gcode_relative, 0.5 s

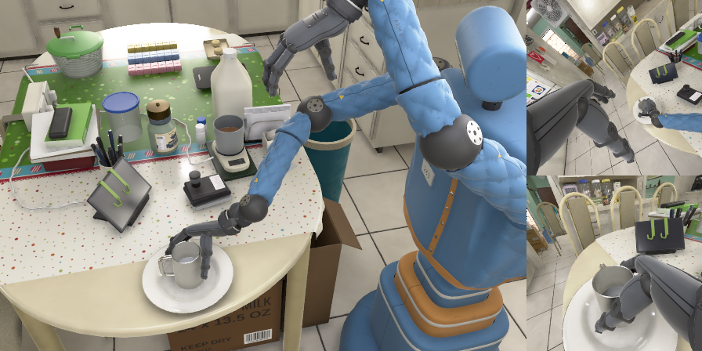R 779 -25 62, 47 48 -74, 72 -69 2, 91, tips 17 -7 123, 28 99 125, 6 102 125, -17 99 121. L 524 3 569, 0 0 -100, -100 0 0, 96, tips 17 13 122, 29 -106 123, 6 -107 125, -18 -107 121. Camera 766 751 1025, -17 -73 -66, -98 22 0

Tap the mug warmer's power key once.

T1 G91 G1 X-9.3 Y-8.6 Z13.7 A0.0 B0.0 C0.0 S96.0
T1 M100 (thumb) -0.2 -5.9 -2.0
T1 M100 (index) 0.7 6.3 -2.1
T1 M100 (middle) 0.0 5.4 -0.7
T1 M100 (ring) -1.0 6.7 0.0
